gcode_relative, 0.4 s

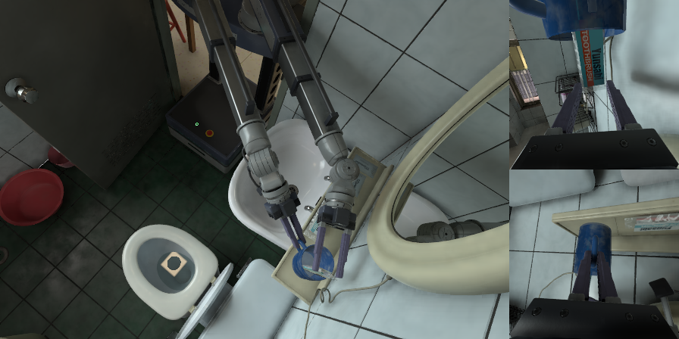R 625 716 1030, 31 80 -51, -93 36 0, 10. L 667 787 1141, 93 35 -4, -36 93 0, 44. Camera 836 606 1798, -37 -13 -92, -58 81 12

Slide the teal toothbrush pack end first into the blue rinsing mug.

T1 G91 G1 X0.0 Y0.0 Z0.0 A0.0 B0.0 C0.0 S0.0
T2 G91 G1 X0.6 Y-0.2 Z-2.1 A-0.4 B0.4 C0.0 S59.8
